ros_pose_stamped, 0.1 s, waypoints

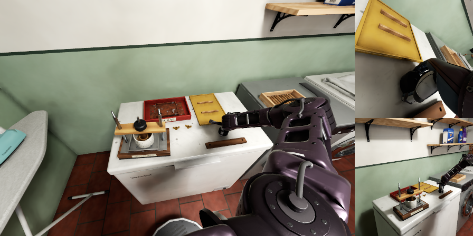R 396 -516 18, 0 0 -100, 49 -87 0, 56, tips 13 6 105, 18 75 106, 3 72 105, -11 73 102, -22 70 93. Base. Head -30 46. Camera 120 -44 631, 59 -34 -73, -50 -86 0
pose: {position: {x: 0.3959, y: -0.5163, z: 0.0180}, orientation: {x: -0.968, y: -0.252, z: 0.002, w: 0.000}}
gripper: {position: 0.0555}
thumb: {thumb_x: 0.0128, thumb_y: 0.0058, thumb_z: 0.1046}
index: {index_x: 0.0175, index_y: 0.0753, index_z: 0.1056}
middle: {middle_x: 0.0034, middle_y: 0.0725, middle_z: 0.1052}
ring: {ring_x: -0.0108, ring_y: 0.0733, ring_z: 0.1024}
little: {little_x: -0.0224, little_y: 0.0697, little_z: 0.0932}
base: {forward: 0.0000, left: 0.0000, turn_left: 0.000}
head: {pan: -0.528, tilt: 0.811}

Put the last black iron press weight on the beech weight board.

pose: {position: {x: 0.3959, y: -0.5162, z: 0.0181}, orientation: {x: -0.966, y: -0.257, z: 0.003, w: -0.003}}
gripper: {position: 0.0351}
thumb: {thumb_x: 0.0128, thumb_y: 0.0108, thumb_z: 0.1046}
index: {index_x: 0.0175, index_y: 0.0643, index_z: 0.1056}
middle: {middle_x: 0.0034, middle_y: 0.0735, middle_z: 0.1052}
ring: {ring_x: -0.0108, ring_y: 0.0663, ring_z: 0.1024}
little: {little_x: -0.0227, little_y: 0.0655, little_z: 0.0917}
base: {forward: -0.0005, left: 0.0000, turn_left: 0.000}
head: {pan: -0.512, tilt: 0.816}
